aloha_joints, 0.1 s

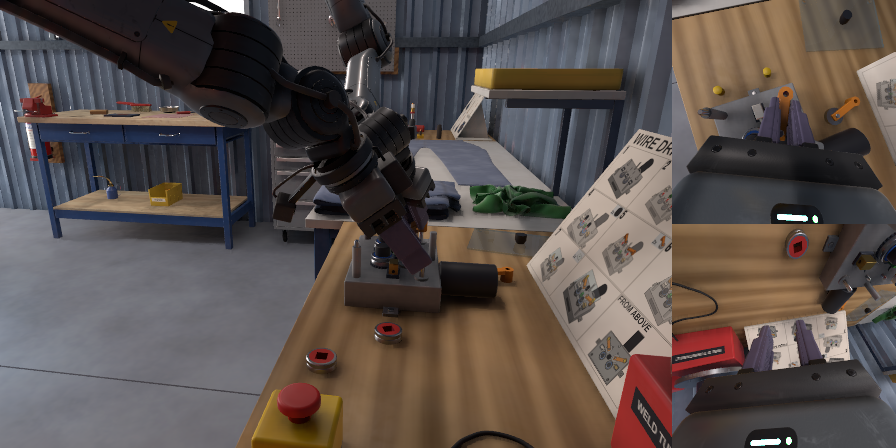R joints -39 39 -9 117 -17 -28 41, 298 -251 157, 54 29 -79, -29 95 16, 34. L joints 27 7 -100 77 38 -106 -66, 307 58 101, 29 55 -78, 88 -47 -1, 15. Torso joints 714. Base. Camera 291 -775 359, -15 94 -31, 99 16 0
[0.465, 0.130, -1.742, 1.348, 0.655, -1.842, -1.145, 0.16, -0.677, 0.689, -0.164, 2.047, -0.290, -0.489, 0.724, 0.36, 0.714, 0.000, 0.000, 0.000]

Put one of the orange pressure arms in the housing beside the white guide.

[0.451, 0.122, -1.733, 1.321, 0.650, -1.819, -1.145, 0.00, -0.677, 0.689, -0.164, 2.047, -0.290, -0.489, 0.724, 0.36, 0.715, 0.000, 0.000, 0.000]
